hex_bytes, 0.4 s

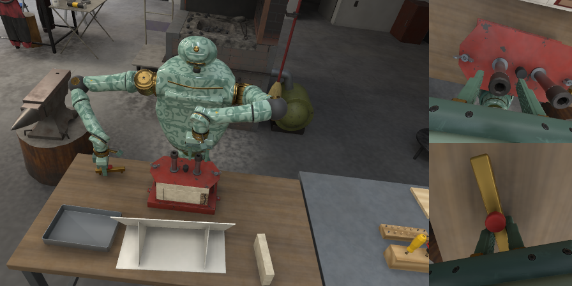R -431 1090 1041, 0 100 -1, 20 -1 -98, 20. L 19 856 938, 0 100 -1, -100 0 5, 58. Base. Camera 1108, 7 63 77, 99 -10 0

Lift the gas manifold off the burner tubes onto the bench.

7F78057DA800800800FF27FF804811800800800781800800800
